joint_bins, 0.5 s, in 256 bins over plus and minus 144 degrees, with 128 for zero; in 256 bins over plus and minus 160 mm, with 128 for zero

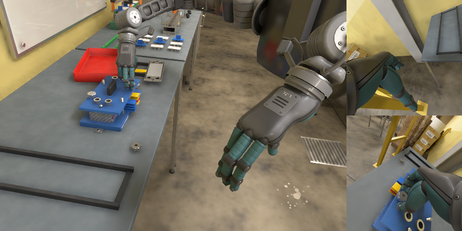R joints 72 90 -80 113 112 -54 -43, 447 -367 89, -1 1 -100, 55 83 0, 35, tips 15 22 124, 24 72 126, 6 71 125, -10 41 62. L joints 59 56 -39 126 57 -98 51, 496 235 229, 0 0 -100, -100 0 0, 96, tips 15 12 123, 21 -106 124, 4 -106 125, -12 -107 122. Torso joints 262. Base. Camera 792 433 533, -46 -69 -56, -85 53 5

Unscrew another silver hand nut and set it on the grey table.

125 132 129 141 92 132 187 91 128 128 128 128 128 128 128 128 128 128 128 129 128 128 128 128 128 128 128 255 128 128 128 128 128 128 128 128 128 128 128 128 128 128 128 128
